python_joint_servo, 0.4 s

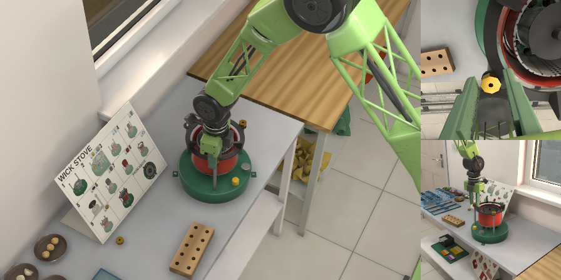R joints 1 39 117 0 24 -13, 761 -13 170, 0 0 -100, 21 -98 0, 32. Torso joints 609. Base. Camera 246 886 1445, 33 -57 -75, -86 -51 0
arm.servo_j([0.019, 0.685, 2.041, 0.000, 0.416, -0.228])
arm.gripper.move(0.032)
torso.move(0.609)
base.move(0.000, 0.000, 0.000)

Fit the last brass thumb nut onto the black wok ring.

arm.servo_j([0.012, 0.666, 2.028, 0.000, 0.449, -0.193])
